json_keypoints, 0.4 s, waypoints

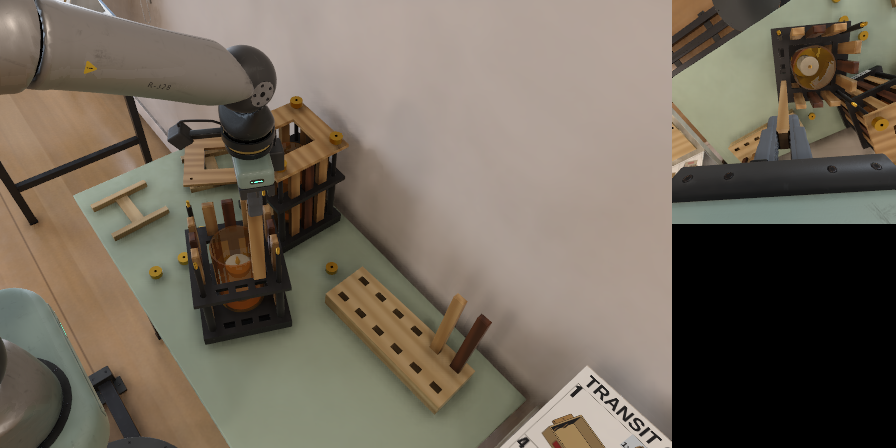R 461 18 389, -1 0 -100, 39 92 0, 11. Base. Camera 214 -436 985, 42 46 -78, 78 -62 6
{"arm": {"points": [461.7, 17.9, 509.2, 454.7, 3.5, 389.3, 466.7, 32.1, 389.2]}, "base": [0.0, 0.0, 0.000]}

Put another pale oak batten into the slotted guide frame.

{"arm": {"points": [463.6, 17.7, 412.3, 459.0, 8.3, 292.4, 466.8, 26.8, 292.3]}, "base": [0.0, 0.1, 0.001]}
